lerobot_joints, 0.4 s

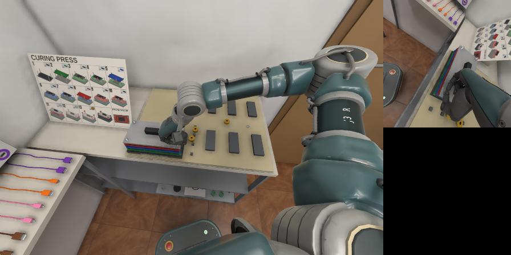R joints 96 48 -107 124 80 -57 18, 407 -55 95, -13 -23 -96, 46 85 -26, 3, tips 18 33 107, 18 59 108, 7 44 65, -10 42 57, -22 41 52. Torso joints 613. Base. Head -17 53. Camera 124 -24 575, 57 -17 -80, -29 -96 0
{"j1.pos": 95.9, "j2.pos": 47.6, "j3.pos": -106.7, "j4.pos": 124.4, "j5.pos": 79.5, "j6.pos": -56.8, "j7.pos": 17.8, "grip.pos": 3, "thumb_x.pos": 17.7, "thumb_y.pos": 33.1, "thumb_z.pos": 106.6, "index_x.pos": 18.4, "index_y.pos": 58.5, "index_z.pos": 108.3, "middle_x.pos": 6.8, "middle_y.pos": 44.0, "middle_z.pos": 64.6, "ring_x.pos": -9.8, "ring_y.pos": 42.4, "ring_z.pos": 57.4, "little_x.pos": -22.0, "little_y.pos": 40.8, "little_z.pos": 52.4, "t1.pos": 612.7, "forward.pos": 0.0, "left.pos": 0.0, "turn_left.pos": 0.0, "pan.pos": -17.1, "tilt.pos": 53.3}

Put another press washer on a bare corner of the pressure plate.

{"j1.pos": 91.7, "j2.pos": 56.9, "j3.pos": -106.9, "j4.pos": 129.2, "j5.pos": 70.7, "j6.pos": -43.0, "j7.pos": 16.9, "grip.pos": 0, "thumb_x.pos": 17.7, "thumb_y.pos": 36.5, "thumb_z.pos": 104.7, "index_x.pos": 19.4, "index_y.pos": 53.5, "index_z.pos": 105.8, "middle_x.pos": 6.8, "middle_y.pos": 44.0, "middle_z.pos": 65.0, "ring_x.pos": -9.9, "ring_y.pos": 42.1, "ring_z.pos": 57.7, "little_x.pos": -21.7, "little_y.pos": 40.8, "little_z.pos": 52.4, "t1.pos": 612.9, "forward.pos": 0.0, "left.pos": 0.0, "turn_left.pos": 0.0, "pan.pos": -17.0, "tilt.pos": 53.3}
